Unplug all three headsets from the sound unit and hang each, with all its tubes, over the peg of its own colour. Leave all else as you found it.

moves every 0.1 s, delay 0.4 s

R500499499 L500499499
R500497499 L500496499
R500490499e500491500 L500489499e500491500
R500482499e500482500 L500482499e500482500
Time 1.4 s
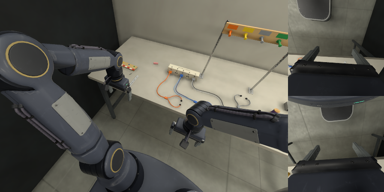C552 R540653300500600500412500547110e573542252 L462640355500600500412500547110e436540294

R500478499e500478501 L500479499e500478501
R500482498e500480502 L500482498e500480502
R500488499e500486502 L500487499e500486501
hold
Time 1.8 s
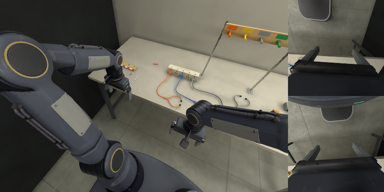C552 R540652300500600500412500547110e573542252 L462639356500600500412500547110e436540294

hold
hold
hold
hold
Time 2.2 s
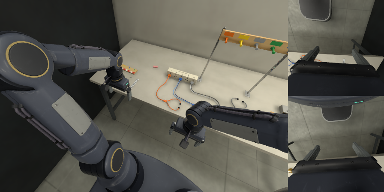C552 R540653300500600500412500547110e573542253 L462640356500600500412500547110e436540295

B501499500
B505495500
B512488501
R503500499 B519482501
B525476501
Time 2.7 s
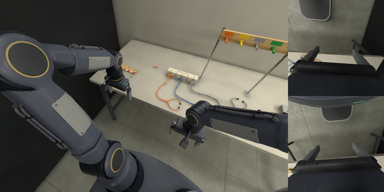C552 R540653300500600500412500547110e573542252 L462640356500600500412500547110e436540295

B531471502
B537465502
B541461502
B544458502
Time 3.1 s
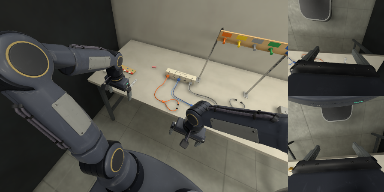C552 R540653300500600500412500547110e574542252 L463640356500600500412500547110e437540295

B547454503
B549453503
B550453502
B550452502
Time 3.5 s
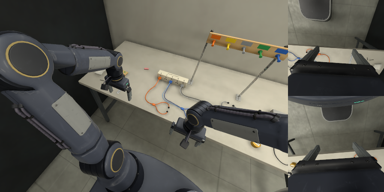C552 R540653300500600500412500547110e574542252 L463640356500600500412500547110e437540295

B550452503
L501499498 B548454503
B545457502
B543459502
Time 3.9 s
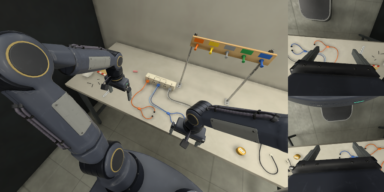C552 R540653300500600500412500547110e577542253 L462640356500600500412500547110e440540296

B538463502
B532469502
B526475501
B521480501
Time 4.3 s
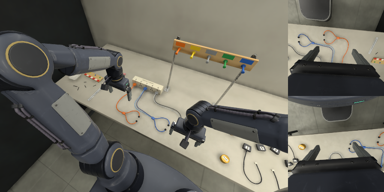C552 R540653300500600500412500547110e573542252 L462640355500600500412500547110e436540294

B514487501
B507493501
hold
hold
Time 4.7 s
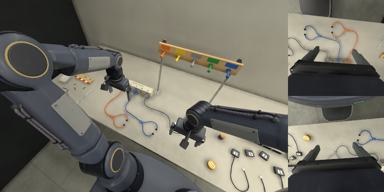C552 R540653300500600500412500547110e574542252 L462640355500600500412500547110e437540294

hold
hold
hold
hold
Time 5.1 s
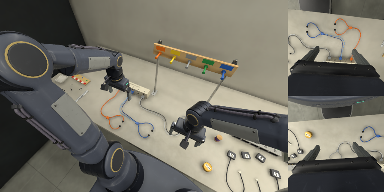C552 R540653300500600500412500547110e573542252 L462640355500600500412500547110e436540294

R501499498 L500501500500500500460
R509500494 L499508505501500500460
R519500489 L499517513501500500460
R530499484 L499527521501500499460
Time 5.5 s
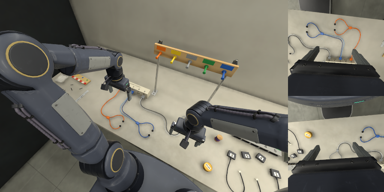C552 R540653300500600500412500547110e573542252 L462640356500600500412500547110e436540295

R537499480 L497535527502500499460
R542500477 L494538533503500499464
R543500476 L491535536503500499500
R544499476 L488530541
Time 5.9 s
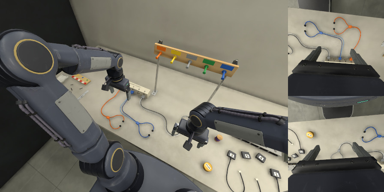C552 R545653297500600500412500547110e576541246 L462645360500600500412500548083e438542303

R543499476 L485523544503500499500
R544500476 L481517546
R544500476 L479513546503500499500
R543499477 L478511546
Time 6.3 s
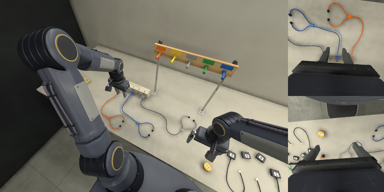C552 R566653286499600500412500547110e580540231 L459663377502600503412500548040e441551320

R539499479 L479509543502500499500
R533500482 L483506536502500499500
R524500486 L488504525
R513499492 L494501513
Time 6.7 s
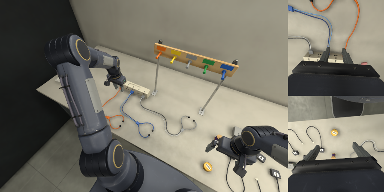C552 R584653276499600500412499547110e579539220 L450669397503600506412500547040e439562333

R504499497 L498500503501500500500
hold
hold
hold
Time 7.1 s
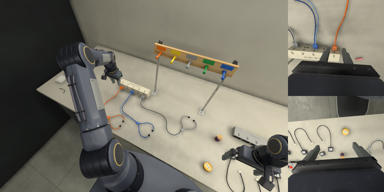C552 R594653270500600500412500547110e578539217 L445672409504600507412500548040e438570339

hold
L500498498
hold
hold
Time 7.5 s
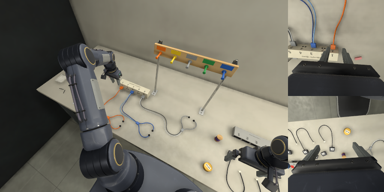C552 R595653270500600500412500547110e578539217 L445672409504600508412500548040e438570339

L501499499
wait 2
L503506501
L507515503
L510523505
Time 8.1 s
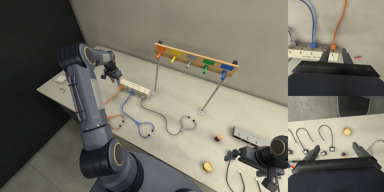C552 R595653270500600500412500547110e578539217 L445672409504600508412500548040e438570339

L511527506
L509527505
L506524504501501500500
L504520503
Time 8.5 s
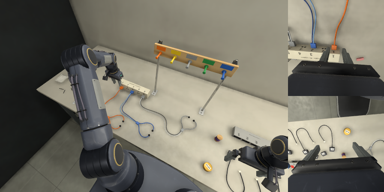C552 R595653270500600500412500547110e578539217 L448678411504600507412500548040e440574342

L502516503
L501510501
hold
hold
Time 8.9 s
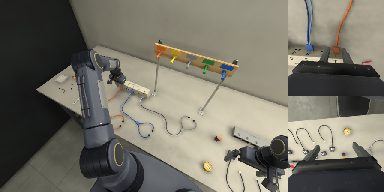C552 R595653270500600500412500547110e578539217 L451689413504600508413500548040e442581347

hold
L500499499500500500460
hold
hold
hold
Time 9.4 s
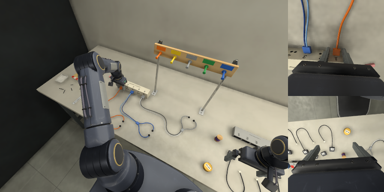C552 R595653270500600500412500547110e578539217 L451691413504600508412500548040e442583348

hold
hold
L501499498
L499499494
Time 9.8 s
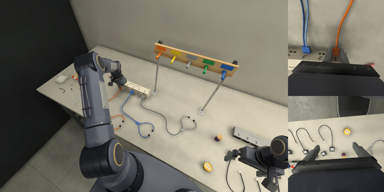C552 R595653270500600500412500547110e578539217 L451691413504600508412500548023e442583348

L496499489
L494499485
L493500484
L496505491
L498511495
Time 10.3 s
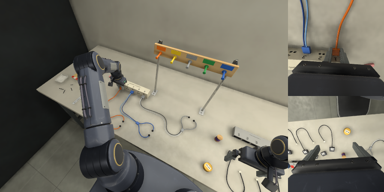C552 R595653270500600500412500547110e578539217 L450691412504599509412499548023e441582347

L499509497
hold
hold
hold
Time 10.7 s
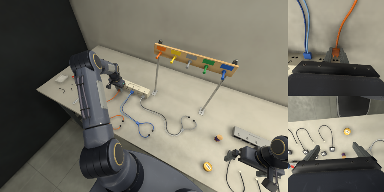C552 R595653270500600500412500547110e578539217 L448695408504600508413500548023e440582346

L500499500500500500517
hold
hold
hold
hold
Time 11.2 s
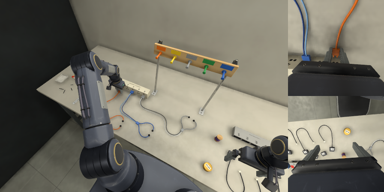C552 R595653270500600500412500547110e578539217 L448695408504600508413500548023e440582347

hold
hold
hold
L500487499
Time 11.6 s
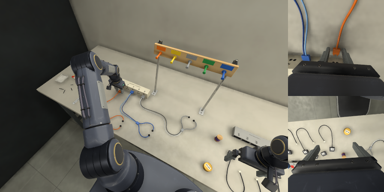C552 R595653270500600500412500547110e578539217 L448695408504600508412500548040e440582347

L502475498
L513470495
L526473490
L538483487
L544494485
L541506487
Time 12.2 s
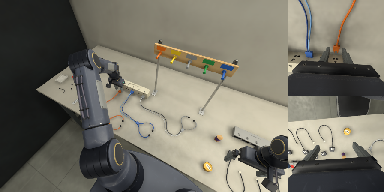C552 R595653270500600500412500547110e578539217 L450687407504600508412500548040e441577344

L532514491
L519519496
L507519501
L501512502
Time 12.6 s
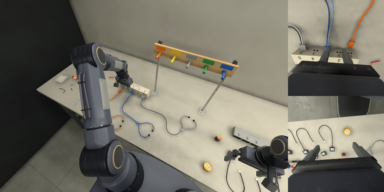C552 R595653270500600500412500547110e578539217 L467684402504600508412500548040e449571342

hold
L500499499
hold
L500499499500500500460
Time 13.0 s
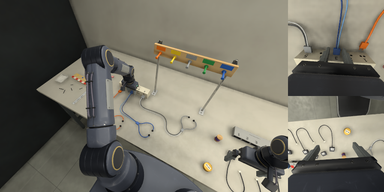C552 R595653270500600500412500547110e578539217 L472691402504600508412500548040e453576346

hold
hold
hold
hold
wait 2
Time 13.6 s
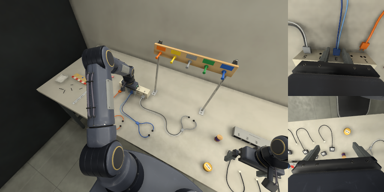C552 R595653270500600500412500547110e578539217 L472691402504600508412500548040e453576346

hold
L501499498
L499499494
L496499490
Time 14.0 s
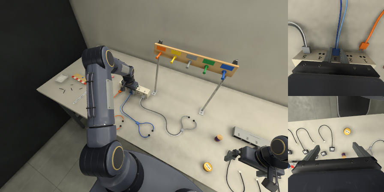C552 R595653270500600500412500547110e578539217 L472691402504600508412500548023e453576346

L494500485
L493501484
L496506490
L498511496
L499508498
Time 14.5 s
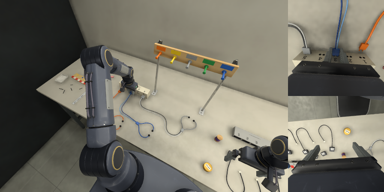C552 R595653270500600500412500547110e578539217 L470691399504600508412500548023e452574344

hold
hold
hold
L500500499500500500517
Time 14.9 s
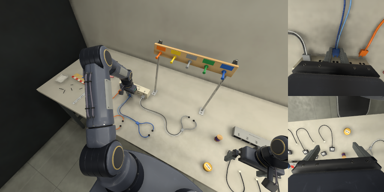C552 R595653270500600500412500547110e578539217 L469695397504600508412500548023e451575345

hold
L500499499
hold
hold
hold
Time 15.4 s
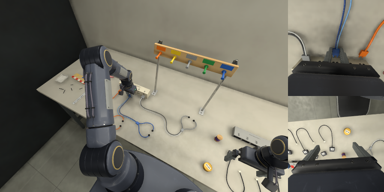C552 R595653270500600500412500547110e578539217 L469695396504600508412500548023e451575345

hold
hold
L500488499
L502476498
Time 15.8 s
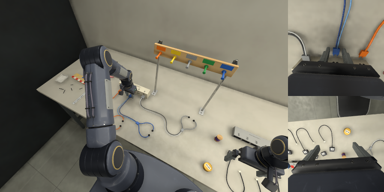C552 R595653270500600500412500547110e578539217 L469695396504600508412500548040e451575345

L513470495
L525474491
L537483487
L544495485
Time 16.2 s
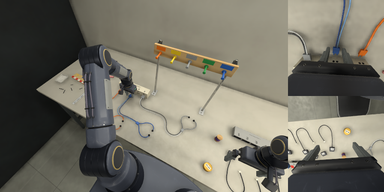C552 R595653270500600500412500547110e578539217 L470688396504600508412500548040e451572343

L541506487
L532513491
L519518497
L507519501
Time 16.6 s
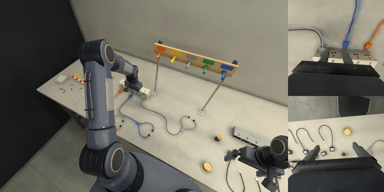C552 R595653270500600500412500547110e578539217 L486683391504600508413500548040e459566340

L501512502
hold
hold
hold
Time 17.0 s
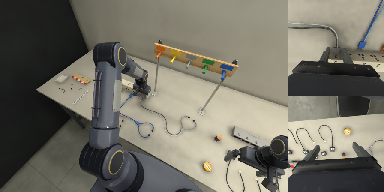C552 R595653270500600500412500547110e577539217 L493691390504600507412500548040e466570342

L499500499
hold
L500500499500500500460
L500499499
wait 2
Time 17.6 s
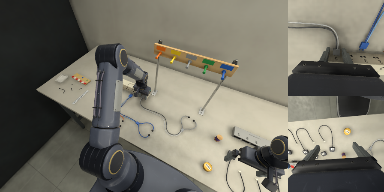C552 R595653270500600500412500547110e578539217 L493691390504600508412500548040e466571343

hold
hold
hold
hold
L500499496
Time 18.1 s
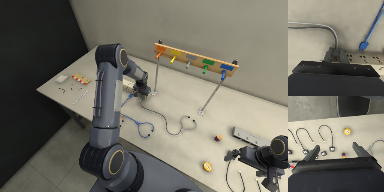C552 R595653270500600500412500547110e578539217 L493691390504600508412500548023e466571343

L497499492
L495499487
L493500484
L495503487
L497510494
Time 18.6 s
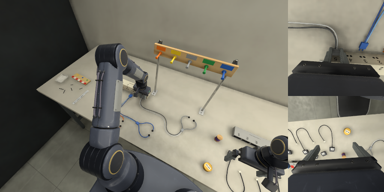C552 R595653270500600500412500547110e577539217 L492691389504600509412500548023e466571342

L498511497
hold
hold
hold
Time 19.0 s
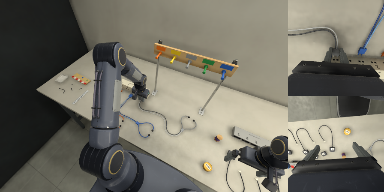C552 R595653270500600500412500547110e578539217 L490694385504600507413500548023e465570342

hold
hold
hold
hold
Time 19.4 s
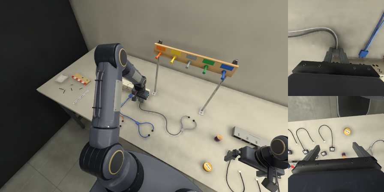C552 R595653270500600500412500547110e578539217 L490695385504600508412500548023e466571343

L499500500
hold
hold
hold
L500499499500500500517
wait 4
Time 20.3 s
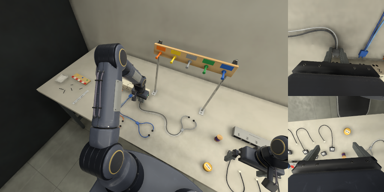C552 R595653270500600500412500547110e578539217 L490695385504600508412500548023e466571343

hold
hold
hold
L499489498e494493496
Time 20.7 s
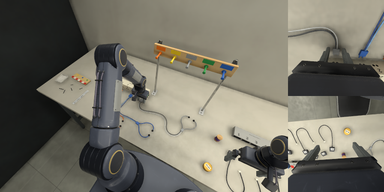C552 R595653270500600500412500547110e578539217 L490695385504600507412500548040e466571343

L499478496500499500500
L505470491500496500500
L512469486499492500500
L521477480499488500500
L526491476498484500500
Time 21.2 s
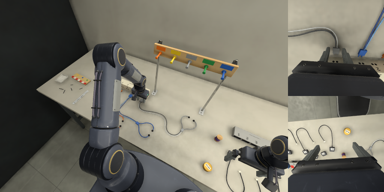C552 R595653270500600500412500547110e578539217 L490689384504600508412500547040e464568341

L530496474498482500500
L530497474498482500500
L529497475498483500500
L529497475498483500500
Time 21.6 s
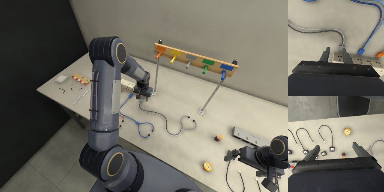C552 R595653270500600500412500547110e578539217 L498682377503600507405501532040e469560334

L529496475498483500500
L529496475498483500500
L530497474498482500500
L528497475498483500500
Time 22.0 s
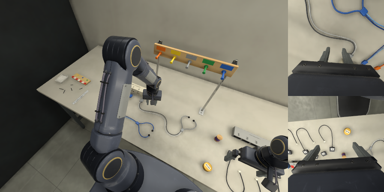C552 R595653270500600500412500547110e578539217 L511680366501600504400501506040e481558328

L524497478498485500500
L519497483499488500500
L510499491499493500500
L503499496
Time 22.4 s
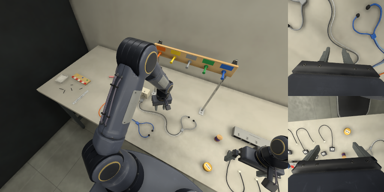C552 R595653270500600500412500547110e577539217 L523679355500600502402500480040e492557321

hold
hold
L500509498500501500500
L502519497
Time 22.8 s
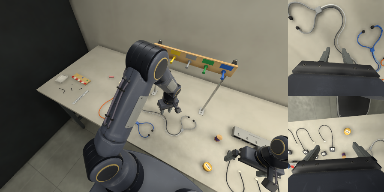C552 R595653271500600500412500547110e577539218 L528679351500600500405500468040e496557318

L503527496500501500500
L503531495500502500500
L501528496
L500519498
